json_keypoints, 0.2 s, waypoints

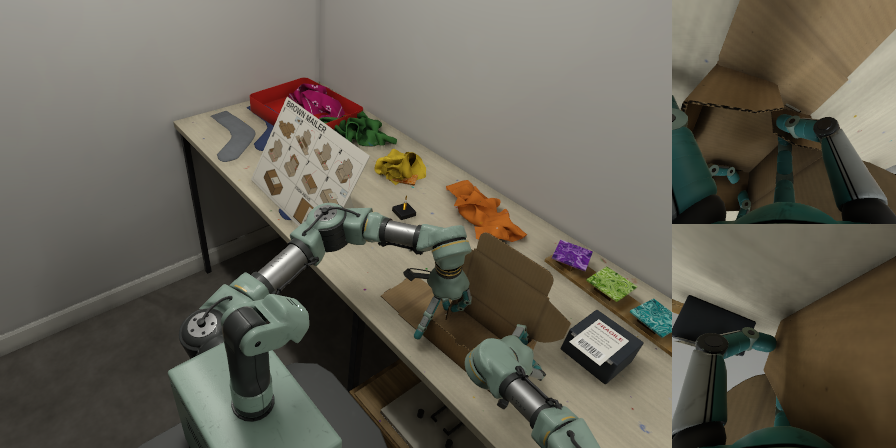R 639 -134 33, 79 10 -61, -5 99 8, 23, tips 0 -18 133, 16 10 133, -19 10 132. L 596 63 39, 20 0 -98, 35 94 7, 73, tips 0 -1 141, 102 -60 122, -14 -7 145. Base. Camera -149 -433 984, 48 61 -63, 80 -60 3
{"right": {"points": [543.8, -145.5, 106.1, 639.8, -155.4, 31.7, 637.4, -112.7, 35.3], "thumb": [0.0, -18.1, 132.6], "index": [16.3, 10.0, 132.9], "middle": [-18.6, 10.3, 132.4]}, "left": {"points": [571.4, 63.2, 156.9, 612.1, 106.6, 42.7, 579.8, 19.1, 36.2], "thumb": [0.0, -1.1, 140.9], "index": [101.6, -59.6, 121.7], "middle": [-13.8, -6.5, 145.4]}, "base": [0.0, 0.0, 0.000]}

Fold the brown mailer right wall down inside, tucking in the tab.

{"right": {"points": [543.1, -145.0, 113.7, 632.7, -154.6, 31.9, 630.7, -113.7, 35.3], "thumb": [0.0, -18.2, 132.4], "index": [16.2, 9.4, 132.5], "middle": [-17.6, 8.3, 132.4]}, "left": {"points": [571.8, 62.8, 151.1, 613.2, 108.2, 37.4, 580.6, 18.2, 30.1], "thumb": [0.0, -17.1, 128.0], "index": [100.5, -57.9, 123.7], "middle": [0.4, 7.4, 136.3]}, "base": [0.0, 0.1, 0.000]}
